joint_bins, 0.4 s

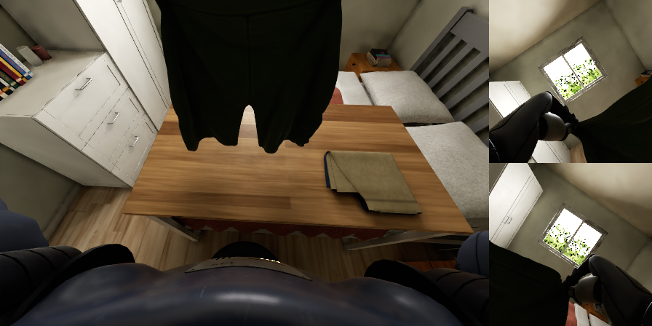R joints 103 48 -62 118 52 -80 62, 558 -144 553, 59 15 -79, 79 7 60, 0, tips 16 41 126, 22 52 126, 8 52 126, -12 47 121, -28 49 109. L joints 103 57 -61 118 57 -73 56, 559 197 553, 59 -16 -79, -79 8 -61, 0, tips 14 -44 124, 22 -51 126, 3 -49 125, -13 -47 122, -28 -49 109. Torso joints 729. Base. Head 3 57. Camera 120 4 627, 54 3 -84, 5 -100 0

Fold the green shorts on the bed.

120 124 125 115 115 142 122 0 128 128 128 128 128 128 128 128 128 128 128 128 128 128 128 120 122 125 115 115 141 123 0 128 128 128 128 128 128 128 128 128 128 128 128 128 128 128 128 128 128 128 128 128
